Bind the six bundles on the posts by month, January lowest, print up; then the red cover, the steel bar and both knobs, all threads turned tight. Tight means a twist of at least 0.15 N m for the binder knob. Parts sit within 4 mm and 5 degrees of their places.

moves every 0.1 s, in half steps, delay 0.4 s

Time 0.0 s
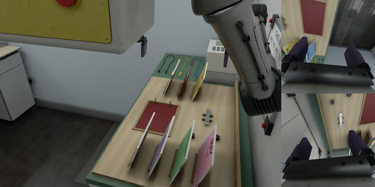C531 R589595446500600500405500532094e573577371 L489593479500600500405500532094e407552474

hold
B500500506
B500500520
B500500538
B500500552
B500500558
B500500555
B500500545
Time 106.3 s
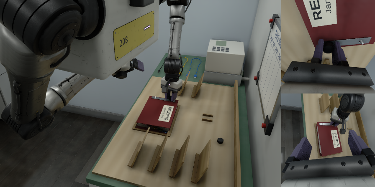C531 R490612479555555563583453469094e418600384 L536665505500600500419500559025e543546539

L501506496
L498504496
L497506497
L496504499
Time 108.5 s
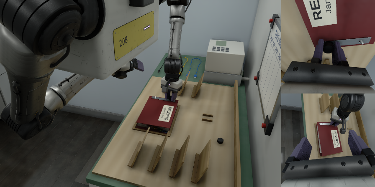C531 R489612479555555563583453469094e418600384 L536665505500600500419500559025e543545539

L506504492
L505504491
L503504490
L502506488
L499504489
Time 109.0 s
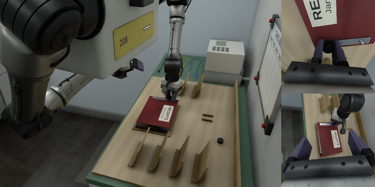C531 R489612479555555563583453469094e418600384 L536665505500600500419500559025e543546539

L497506487
L496506489
L495504488
L492506491
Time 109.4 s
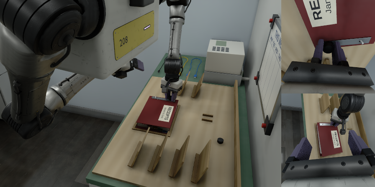C531 R490612480555555563583453469094e418600384 L536665505500600501419500559025e542546539

hold
L491506492
L491506495
L493506496
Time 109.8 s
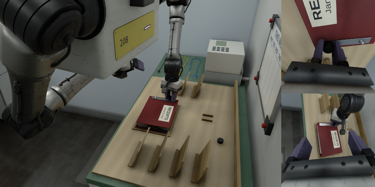C531 R490612480555555563582453469094e418600384 L536665505500600501419500559025e542546539

L494506498
L496506499
hold
hold
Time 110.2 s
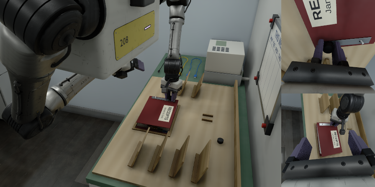C531 R490612479555555563582453469094e418600384 L536666505500600501419500559025e542546539

L496504502
L499504502
L500506503
L501506506
L503504505
L506504508
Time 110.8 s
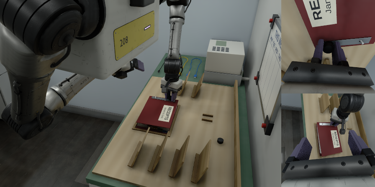C531 R490612479555555563582453469094e418600384 L536666505500600500419500559025e542546539

L509504508
L512504507
L514504509
L503498503500500500500
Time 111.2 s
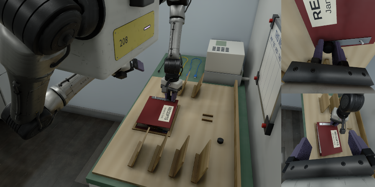C531 R490612479555555563583453469094e418600384 L536666505500600500419500559025e543545539

hold
hold
hold
hold
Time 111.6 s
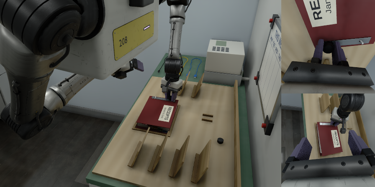C531 R489612479555555563583453469094e418600384 L536666505499600499419500559025e543545539

L502500501
hold
hold
hold
hold
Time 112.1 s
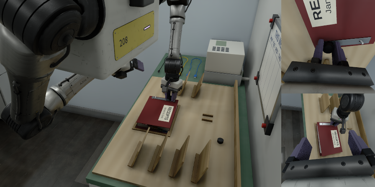C531 R490612479555555563583453469094e418600384 L536666505499600499419500559025e543545539

L500500500
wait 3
L502500501500544500500
L502500501501590498500
L502500501500606497500
L502500501498606499500
L502500501500606500500
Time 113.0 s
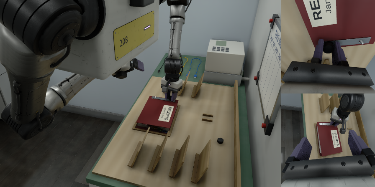C531 R490612479555555563582453469094e418600384 L536666505499600499419500559025e543545539

L502500501498606499500
L502500504498604499500
L502500504500606500500
L502500504500606500500
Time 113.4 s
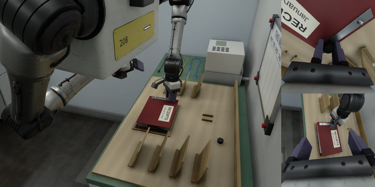C531 R490612479555555563582453469094e418600384 L536666505499600500479500598025e546545538

L502500504500606500500
L502500504500606500500
L502500504498606499500
L503500505498606499500
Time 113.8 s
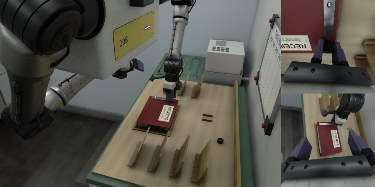C531 R490612479555555563583453469094e418600384 L536666505500600500556500583025e548545537

L503500505500606500500
L503500505501606498500
L505500504501606498500
L505500504501606498500
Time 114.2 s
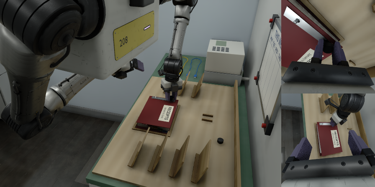C531 R490612479555555563583453469094e418600384 L536666505500600500596500527025e550545537

L505500504498606499500
L505500504498606499500
L505500504500606497500
L506500502500606497500
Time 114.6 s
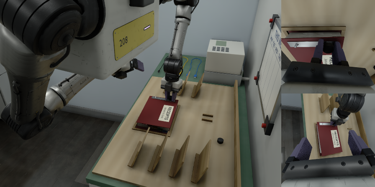C531 R490612479555555563583453469094e418600384 L536666505499600499581500442025e551545536

L506500502498606499500
L506500502498606499500
L504500501498606499500
L504500501498606499500
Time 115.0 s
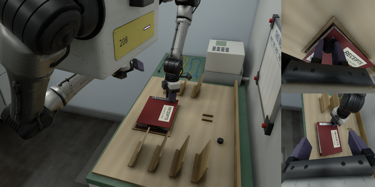C531 R490612479555555563583453469094e418600384 L536666505499600500514500401025e553545535

L504500501498606499500
L504500501497606500500
L504500501497606500500
L504500501498606499500
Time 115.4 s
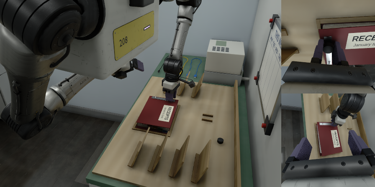C531 R489612479555555563583453469094e418600384 L536666505499600500447500415025e554545534

L503500500498598499510
L503500500498562499509
hold
hold
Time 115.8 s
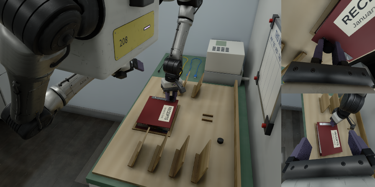C531 R490612479555555563583453469094e418600384 L536666505499600500402499480025e555545534

L500500500500496500500
L500498500500484500500
L502496501500466500500
L499498502500436500500
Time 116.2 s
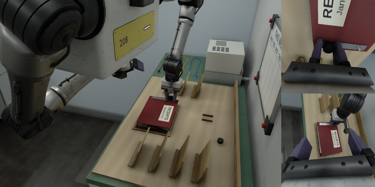C531 R490612479555555563582453469094e418600384 L536666505500600499407500536034e556545533

L497500500502408501500
L498500499502396501500
L501500498500394500500
L500500500500394500500
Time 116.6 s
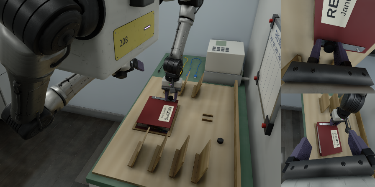C531 R490612479555555563582453469094e418600384 L536665505500600499403500524034e556545534

L499500502500394500500
L500500500500394500500
L500500500500394500500
L500500500500394500500
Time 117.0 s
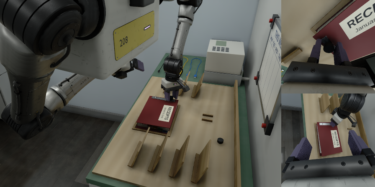C531 R490612479555555563582453469094e418600384 L536665505500600500412499452034e555545534

L500500500502394501500
L500500500502394501500
L500500500500394500500
L500500500500394500500e500500500
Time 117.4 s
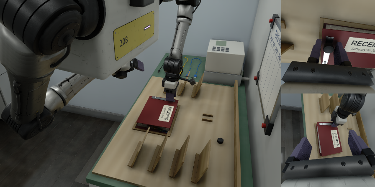C531 R490612479555555563583453469094e418600384 L536665505500600499474499404034e553545535

L500500500500394500500
L501500498500396500500
L499500502500394503500
L500500500500394500500
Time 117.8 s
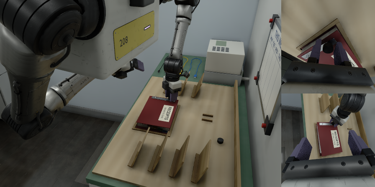C531 R490612479555555563582453469094e418600384 L536665505500600500542500409034e552545536

L500500500500394500500
L498500499500394500500
L500500500502394501500
L500500500502394501500
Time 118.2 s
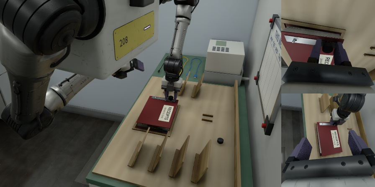C531 R490612479555555563583453469094e418600384 L536665505499600499597501477034e551545536

L500500500500394500500
L500500500500394500500
L502500501500394500500
L502500501500394500500
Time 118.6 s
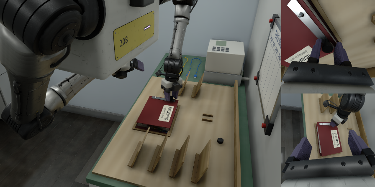C531 R490612479555555563583453469094e418600384 L536665505500600499589500545034e549545537

L500500500500394500500
L498500499500394500500
L498500499499394502482e493500502
L500500500499394502500
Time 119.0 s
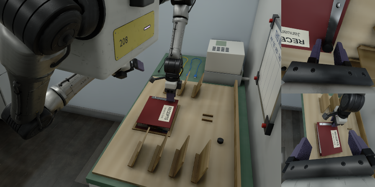C531 R490612479555555563583453469094e418600384 L536665505500600500520500598034e547545538

L502500501502402501500
L499500502502438501500
hold
hold
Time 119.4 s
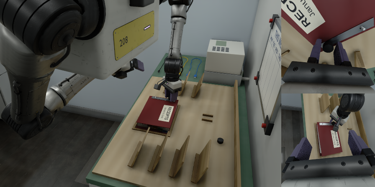C531 R490612479555555563583453469094e418600384 L536665505500600499443500582034e545545539

hold
hold
hold
L501500498498546499500
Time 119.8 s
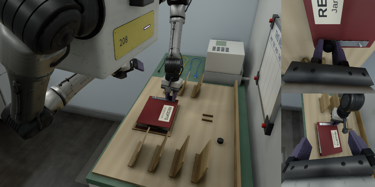C531 R490612479555555563583453469094e418600384 L536665505499600500412500547025e543545539

L501500498498590499500
L501500498498606499500
L500500500498608499500
L500500500498608499500
L500500500498608499500
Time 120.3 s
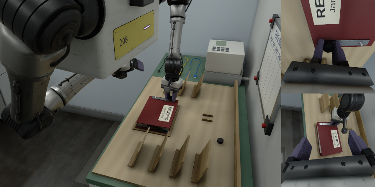C531 R490612479555555563583453469094e418600384 L536665505499600499419500559025e544545539

L499500502498608499500
L500500503498606499500
L500500503497606500500
L500500503500608500500
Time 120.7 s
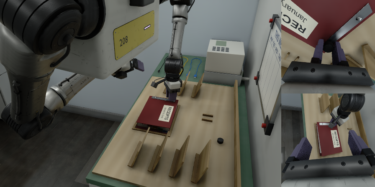C531 R490612479555555563582453469094e418600384 L536665505499600500487500599025e547545538

L501500506500608500500
L501500506500608500500
L501500506500608500500
L503500505500608500500
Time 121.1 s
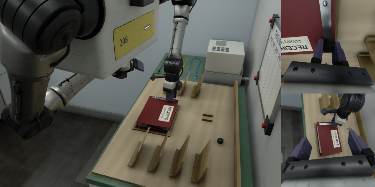C531 R490612479555555563583453469094e418600384 L536665504500600499563501578025e549545537

L503500505501608498500
L503500505500608497500
L503500505500608497500
L506500505500608497500
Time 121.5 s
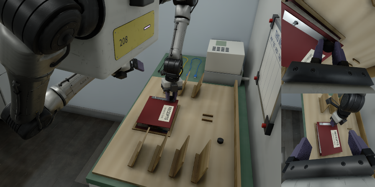C531 R490612479555555563582453469094e418600384 L536665504499600499598501518025e550545536

L506500505500608497500
L506500505500608497500
L507500504498606499500
L506500502498606499500
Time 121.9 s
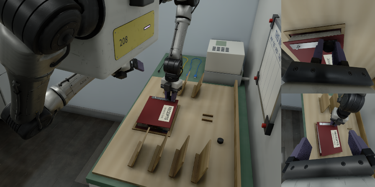C531 R490612479555555563583453469094e418600384 L535665504499600499574500432025e552545536

L506500502497608497500
L507500501497608497500
L507500501498608499500
L506500499498608499500
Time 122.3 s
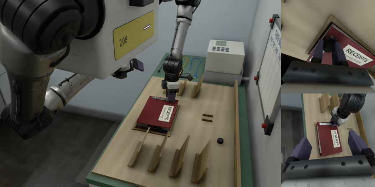C531 R489612479555555563583453469094e418600384 L535665505498600500502500400025e553545535

L506500499498608499500
L506500499498608499500
L504500498498608499500
L504500498497600500510
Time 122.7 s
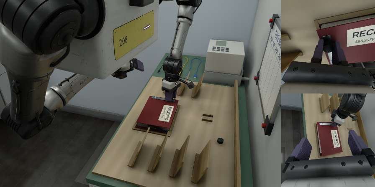C531 R489612479555555563583453469094e418600384 L535665505499600500428499430025e555545534

L504500498497562500509
L501500498498522499500
hold
L501500498
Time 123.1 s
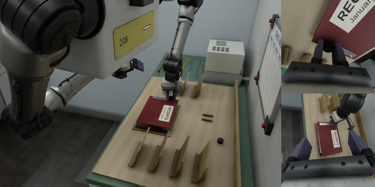C531 R490612479555555563583453469094e418600384 L536665505499600500400499505025e556545534

hold
L500500500500492500500
L500500500500454500500
L500500500502414501500
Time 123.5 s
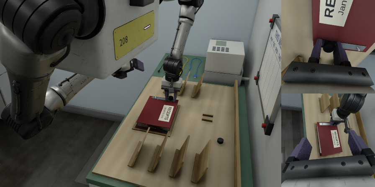C531 R490612479555555563582453469094e418600384 L536665505500600499405500532032e556545533

L500500500502396501500
L500500500500394500500
L500500500500394500500
L500500500500392500500
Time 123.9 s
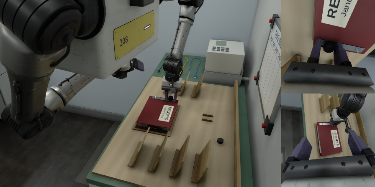C531 R490612479555555563582453469094e418600384 L536665505500600499402500518034e556545533

L500500500500392500500
L500500500502392501500
L500500500502392501500
L500500500500392500500
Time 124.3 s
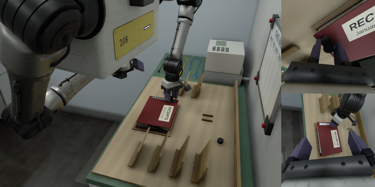C531 R490612479555555563583453469094e418600384 L536665505499600499418499442034e555545534

L500500500500392500500
L500500500500392500500e500500500
L500500500500392500500
L501500498502394501500
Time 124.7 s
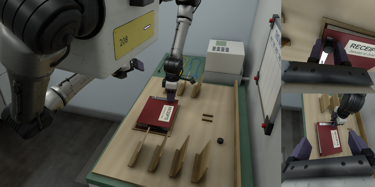C531 R490612479555555563582453469094e418600384 L536665505499600500486500401034e553545535

L499500502502394501500
L500500500500392500500
L500500500500392500500
L500500500500392500500
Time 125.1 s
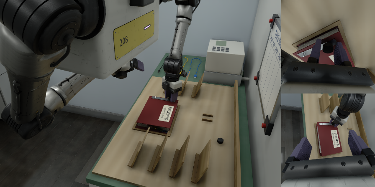C531 R490612479555555563582453469094e418600384 L536665505500600499563499422034e552545535

L500500500500392500500
L500500500502394501500
L500500500500392503500
L500500500500392500500
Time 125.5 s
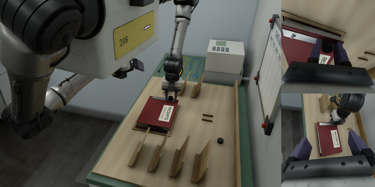C531 R490612479555555563583453469094e418600384 L536665505500600499600500493034e551545536

L500500500500394500500
L500500500500394500500
L502500501500392500500
L500500500502392501500
